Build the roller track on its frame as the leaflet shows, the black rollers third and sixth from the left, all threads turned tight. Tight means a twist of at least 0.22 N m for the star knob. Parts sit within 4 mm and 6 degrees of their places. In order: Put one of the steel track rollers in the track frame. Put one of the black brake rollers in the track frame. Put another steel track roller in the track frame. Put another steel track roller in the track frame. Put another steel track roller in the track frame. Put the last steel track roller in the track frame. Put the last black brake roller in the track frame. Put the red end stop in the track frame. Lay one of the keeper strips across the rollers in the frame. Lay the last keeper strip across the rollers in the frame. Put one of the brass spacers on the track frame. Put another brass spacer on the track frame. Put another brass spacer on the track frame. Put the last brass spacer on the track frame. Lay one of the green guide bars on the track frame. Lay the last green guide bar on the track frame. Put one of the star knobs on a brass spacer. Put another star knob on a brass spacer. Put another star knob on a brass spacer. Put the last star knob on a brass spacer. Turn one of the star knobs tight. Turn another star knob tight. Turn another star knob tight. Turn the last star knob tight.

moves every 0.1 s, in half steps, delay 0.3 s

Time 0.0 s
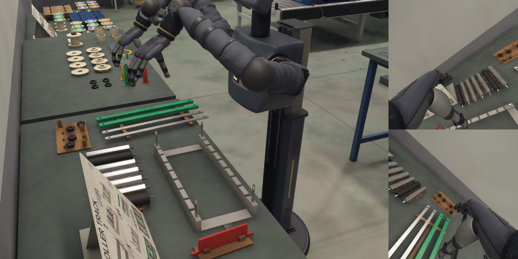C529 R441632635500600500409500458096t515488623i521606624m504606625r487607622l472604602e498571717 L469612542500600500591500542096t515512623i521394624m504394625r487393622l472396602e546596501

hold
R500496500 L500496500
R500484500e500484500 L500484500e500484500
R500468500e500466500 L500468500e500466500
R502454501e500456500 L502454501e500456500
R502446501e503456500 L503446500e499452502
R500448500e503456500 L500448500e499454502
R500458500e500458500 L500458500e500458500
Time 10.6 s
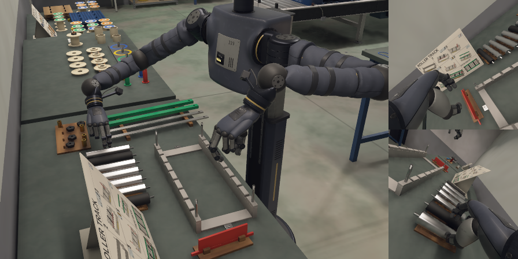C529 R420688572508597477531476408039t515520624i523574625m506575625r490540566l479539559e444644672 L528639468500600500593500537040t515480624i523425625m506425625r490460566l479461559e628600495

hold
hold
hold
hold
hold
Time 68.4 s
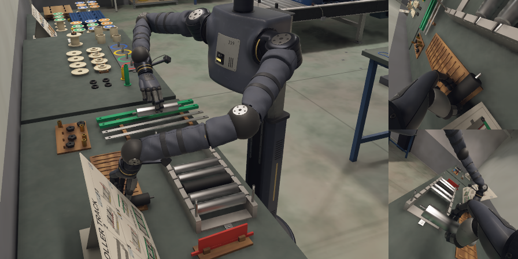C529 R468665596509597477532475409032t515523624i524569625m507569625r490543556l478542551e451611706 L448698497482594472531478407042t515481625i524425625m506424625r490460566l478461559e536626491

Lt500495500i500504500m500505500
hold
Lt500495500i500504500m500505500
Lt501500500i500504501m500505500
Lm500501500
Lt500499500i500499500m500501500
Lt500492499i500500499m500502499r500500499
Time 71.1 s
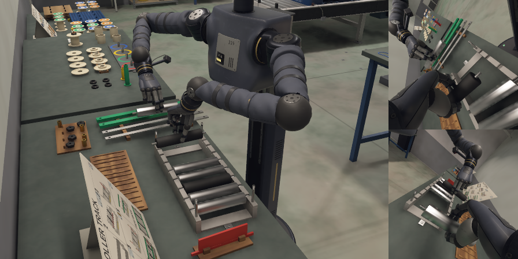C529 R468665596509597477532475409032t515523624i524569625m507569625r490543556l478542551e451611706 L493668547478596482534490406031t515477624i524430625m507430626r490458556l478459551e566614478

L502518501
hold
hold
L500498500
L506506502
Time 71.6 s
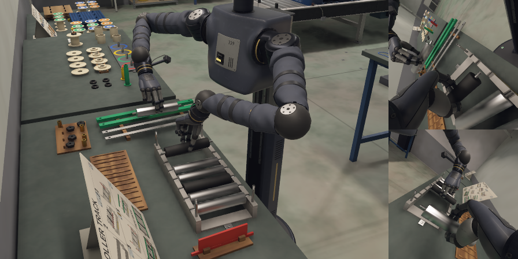C529 R468665596509597477532475409032t515523624i524569625m507569625r490543556l478542551e451611706 L497681552479596483534491406031t515477624i524430625m507430626r490458556l478459551e567620480

L517520505502502501500
L520530507
L513538503500502500500
L503540500
L500538500
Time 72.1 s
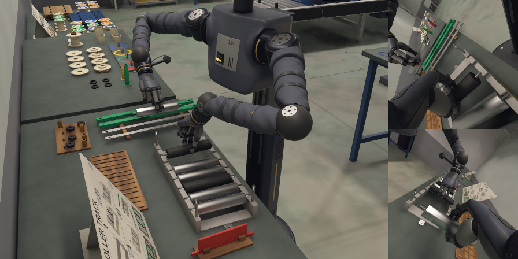C529 R468665596509597477532475409032t515523624i524569625m507569625r490543556l478542551e451611706 L500684553478596484533492406031t515477624i524430625m507430626r490458556l478459551e568621480

Rt502512498i499494499m499494498 L502526501
L502510501
hold
hold
hold
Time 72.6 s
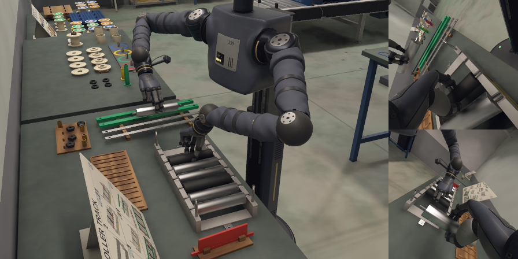C529 R468665596509597477532475409032t515523624i524569625m506569625r490543556l478542551e451611706 L500693553479596484533491406031t515477624i524430625m507430626r490458556l478459551e569626481

L500500500t500495499i500502499m500503499
Lt499500500i500501500m500501500
Lt500502500i500498500m500498500
Lt500503500i500497500m500497500
Lt500503500i500496500m500496500
Lt500503500
Lm500498500r500500503l500501501
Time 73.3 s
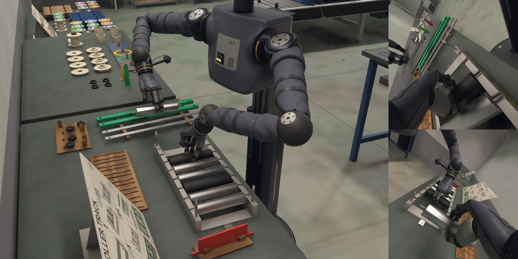C529 R468665596509597477532475409032t516522625i524569625m506569625r490543556l478542551e451611706 L500693553478596484533492406035t515479625i524428625m507429626r490458556l478459551e569626481

Rt500512498
Lr500500503l500500501
Ll501500502
Lr500500502
Lt501502500r500501501
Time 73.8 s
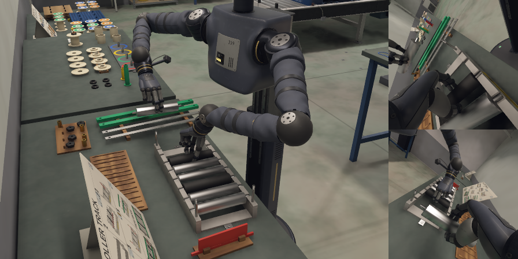C529 R468665596509597477532475409032t516522625i524569625m506569625r490543556l478542551e451611706 L500693553478596484532491406040t515481624i524425625m507425626r490458559l478460552e569626481

Lr500501501l500500502
L500484500
L500458500t500502500r500501501
L504426493500498500500t500501500r500501501
L508398478501494498500t500499500r500500502l501501503
R509498489 L518392455503490497500r500500502
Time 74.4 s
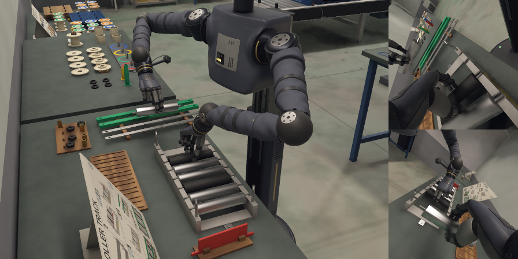C529 R468665596509597477532475409032t515522625i524569625m506569625r490543556l478542551e451611706 L500691553478596484532491406042t516482624i524425625m507425626r490459561l478460555e569626481

R524500473 L530408423505484494500r500500502l501501503
R543502448497500500500 L540432394508476494500r500500502
R564504421496500499500 L546456378508472494500r500500502
R577504406496500499500 L548470372509468492500r500500502l500500501
R580506403496500499500e463578375 L547474374509460492500
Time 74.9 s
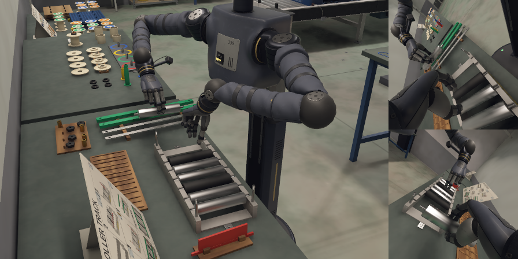C529 R471665592509597477532475409032t515522625i524569625m506569625r490543556l478542551e449613703 L505666541482597485541493409041t516481624i524425625m507425626r490460564l479461558e581612478

R568522416496500499500e483576389 L547474374508452494500
R550550440496500499500e506572423 L548474375508444497500
R530566465 L547474382510436498500
R513562488 L542476391510430498500
R502544501 L539478398507428498500
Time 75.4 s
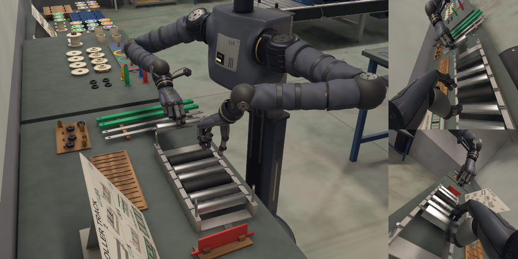C529 R490670568510596473533472410032t515522625i524569625m506569625r490543556l478542551e439632675 L519658506492599489572498430041t516481624i524425625m507425626r490460566l478461560e614602486

R497520503 L537478403507426498500e540496530
L536480404508428499500
L535480406508428499500
L531484419506438500500
R500498500 L524486439504454501500
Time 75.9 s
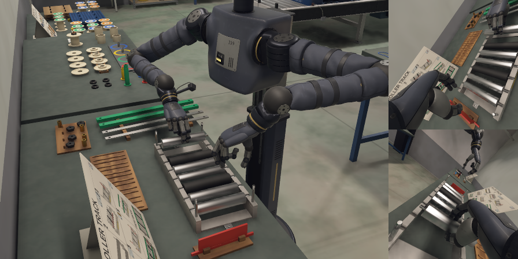C529 R493681565510596472532471410032t515522625i524569625m506569625r490543556l478542551e443641671 L530651478499600495599501490041t516481624i524425625m507425626r490460566l478461560e630598497

L513490464503470500500
L505496486
L501500498
hold
hold
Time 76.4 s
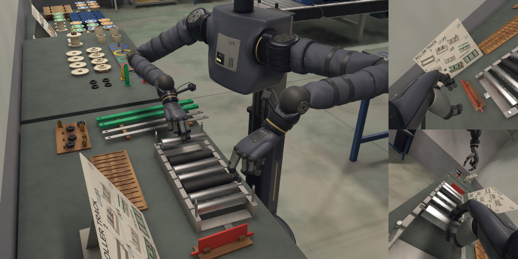C529 R493681565510596472532471410032t515522625i524569625m506569625r490543556l478542551e443642671 L537648461500600501594500534041t516481624i524425625m507425626r490460566l478461560e633597500

hold
Rt500512498m500495499
L499500502
hold
L500500503
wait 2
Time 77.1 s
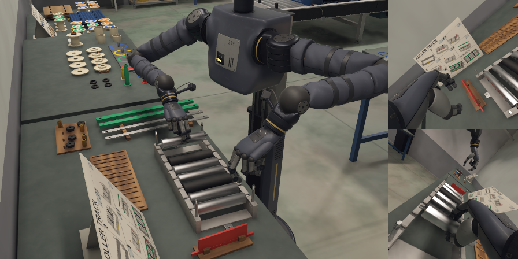C529 R493681565510596472532471410032t514522625i524569625m506569626r490543556l478542551e443642671 L537648461500600500594500533041t516481624i524425625m507425626r490460566l478461560e633597500

R506514502 L500500500
R511528502500500497500
R509536502
R503536503
R502534501
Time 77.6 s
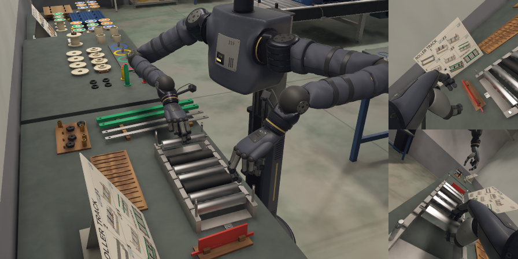C529 R494683565510596473532471410032t514522625i524569625m506569626r490543556l478542551e443642671 L537648461500600500594500533041t516481624i524425625m507425626r490460566l478461560e633597500

R500530500
R500518500
hold
hold
hold
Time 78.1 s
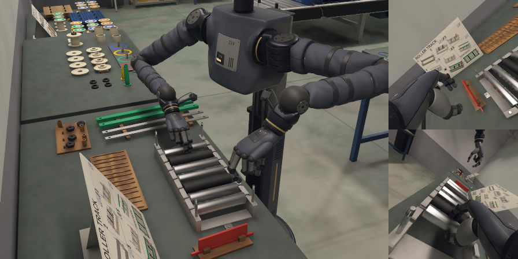C529 R494693565511595472532470410032t514522625i524569625m506569626r490543556l478542551e446646672 L537648461500600500594500533041t516481624i524425625m507425626r490460566l478461560e633597500

Rt500506499i499497499m500497499
Rt500499500i500499500m500499500
Rt500498500i500502500m500502500
Rt500498500i500503500m500503500
Rt500497500i500504500m500504500
Rt500497500i500504500m500505500r500499502l500499501
Rt501498500m500503500r501497503l501498505
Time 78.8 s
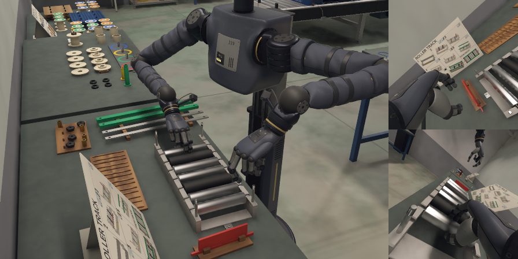C529 R494693565511595472532470410035t514520625i524570626m506570626r490543556l478542551e447647672 L537648461500600500594500533041t516481624i524425625m507425626r490460566l478461560e633597500

Rt501500500r500498506l500499504
Rr500499504l501498504
Rr500500503l501499504
Rr500500502l501499504
Rr500500502
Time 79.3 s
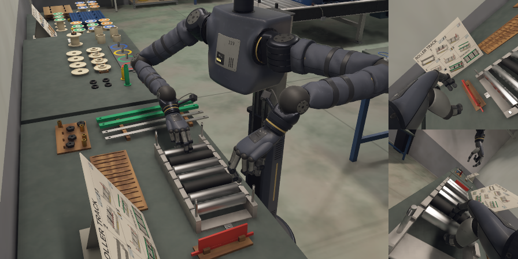C529 R494693565511595472532470410042t515518625i524575626m506575626r490540560l478540555e446647672 L537648461500600500594500533041t516481624i524425625m507425626r490460566l478461560e633597500

Rr500500502
Rr500500502l500500501
Rr500500502
R500486500r500500502 L496506499500512500500t499495500i499505500m500506499
R500462500 L488516495500532500500
R493430505502502501500 L481526491500552500500t500495500i500505500m500506500
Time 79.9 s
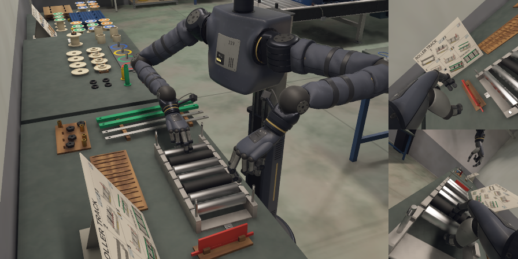C529 R494693565511595472532470410042t515518625i524575626m506575626r490540565l479539559e446647672 L537648461500600500594500533041t516481624i524425625m507425626r490460566l478461560e633597500

R484398512503506500500 L477532490500564500500t500495500i500505500m500504500
R467392532503512500500 L474536490500572500500t500497500i500502500m500501500
R443410559506520500500e485420569 L474536490500574500500t501492498i499504499m500504499r500500498l501500498
R423438579508526499500e502412598 L473534492499574502500t500499500i500501500m500501500r501500500l501500500
R412460588510530501500e523412613 L473534492499574502500r500500501
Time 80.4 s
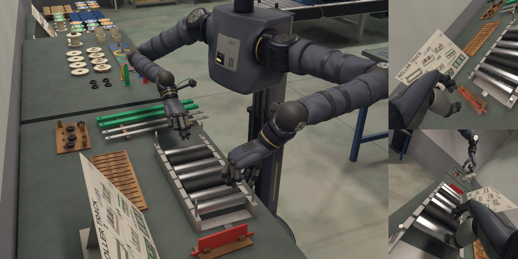C529 R490672569510596473528471408042t515518625i524575626m506575626r490540566l479539559e442637675 L532655459500600501599500485027t515474625i524432625m507433625r490460566l478461560e623600492

R405476590510532501500 L474538490500576500500l500500501
R404480591510532501500 L475542489500574500500
R407480591510532501500 L477562490497568500500e409522473
R408478593510532501500 L480590493497558500500
R407478594510532498500 L486594495500540500500
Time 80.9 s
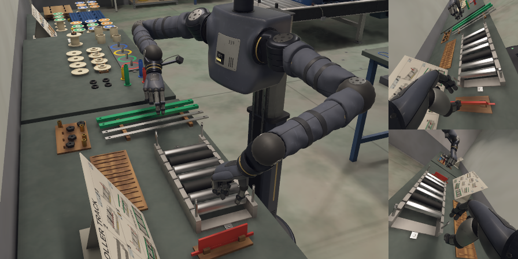C529 R466661592502598479501479402042t515518625i524575626m506575626r490540566l479539559e450614704 L525665457500600501566501425024t515473624i524433625m507434625r490460566l479461560e601606481

R406478593510534498500 L494580498500520500500
R407478591510534498500 L498550499
R408478593510532498500 L503522500
R406478593510532498500 L502504501
R406478593510532498500 L500498500
